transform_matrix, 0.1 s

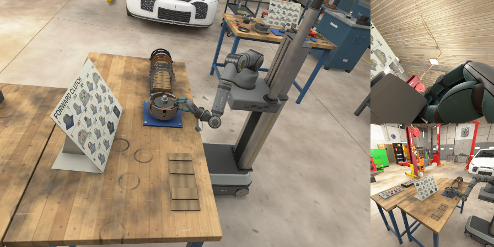R 519 294 953, 85 -39 -36, 34 -11 93, 0, tips 14 32 105, 18 43 102, 7 43 101. Base. Camera 687 1273 1660, -19 -75 -63, -98 10 17
matrix: 0.407 0.343 0.847 0.519 0.913 -0.113 -0.393 0.294 -0.039 0.933 -0.358 0.953; gripper: 0.000; thumb: 0.014 0.032 0.105; index: 0.018 0.043 0.102; middle: 0.007 0.043 0.101
base: 0.000 0.000 0.000

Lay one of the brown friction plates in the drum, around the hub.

matrix: 0.406 0.348 0.845 0.517 0.913 -0.111 -0.393 0.294 -0.043 0.931 -0.363 0.940; thumb: 0.014 0.040 0.102; index: 0.017 0.036 0.098; middle: 0.004 0.035 0.097
